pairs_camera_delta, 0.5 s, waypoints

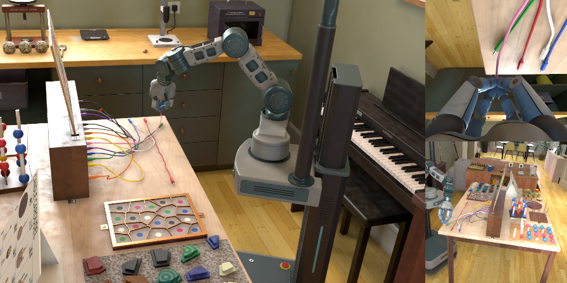R -223 -152 2146, -19 56 81, -83 -54 17, 0, tips 0 -11 159, 12 0 159, 0 8 158, -9 0 158. Base. Camera 925, 7 -89 -45

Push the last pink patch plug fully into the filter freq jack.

position x=-64 y=-29 z=-58 rotation rx=+2.7 ry=-30.9 rz=-15.9 thumb thumb_x=+0 thumb_y=+28 thumb_z=-19 index index_x=-39 index_y=+0 index_z=-29 middle middle_x=+0 middle_y=-35 middle_z=-26 ring ring_x=+35 ring_y=+0 ring_z=-26 | base forward=+0 left=+0 turn_left=+0.0
